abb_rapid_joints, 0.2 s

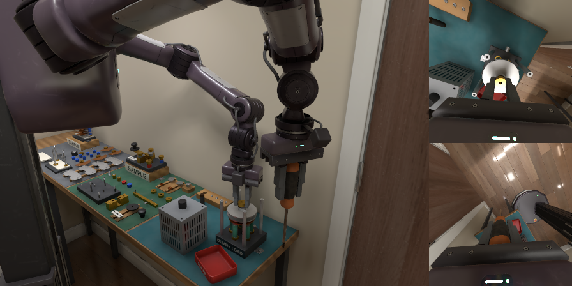R joints 116 53 -127 115 -69 7 -122, 431 -250 334, 0 0 -100, -100 -1 0, 29. L joints 70 13 -104 75 -67 -14 17, 455 26 145, 0 0 -100, 72 -70 0, 22. Torso joints 944. Base. Camera 116 -721 647, 30 88 -36, 94 -33 -1
T_ROB_R: MoveAbsJ [115.5,52.9,-127.0,114.8,-68.9,7.0,-122.5], vmax, fine, tool0;
T_ROB_R: g_MoveTo 28.8;
T_ROB_L: MoveAbsJ [70.0,12.6,-103.6,74.7,-67.2,-14.4,17.3], vmax, fine, tool0;
T_ROB_L: g_MoveTo 22.2;
Set_torso [943.9];
Set_base [0.0,0.0,0.0];

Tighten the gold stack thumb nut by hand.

T_ROB_R: MoveAbsJ [115.6,53.0,-127.0,114.7,-69.0,7.1,-122.6], vmax, fine, tool0;
T_ROB_R: g_MoveTo 0.3;
T_ROB_L: MoveAbsJ [74.2,11.1,-109.9,75.5,-63.8,-9.7,-4.9], vmax, fine, tool0;
T_ROB_L: g_MoveTo 0.0;
